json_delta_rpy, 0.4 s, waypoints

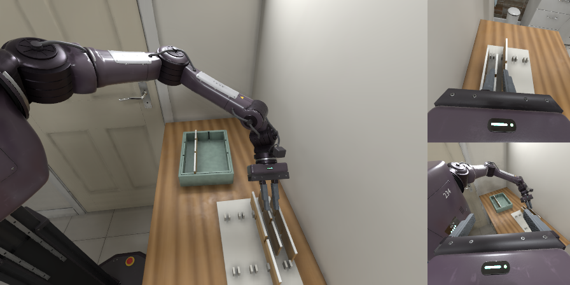R 318 -63 516, -10 92 -38, 99 11 0, 110. L 562 360 123, 36 -69 -63, -87 -50 5, 17. Base. Camera 547 5 635, -32 69 -64, 92 40 -2

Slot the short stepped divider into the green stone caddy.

{"right": {"position": {"x": 0.2, "y": 0.2, "z": -0.1}}, "left": {"position": {"x": 5.5, "y": -0.1, "z": -55.3}, "rotation": {"roll": -0.3, "pitch": -3.5, "yaw": 0.0}}}
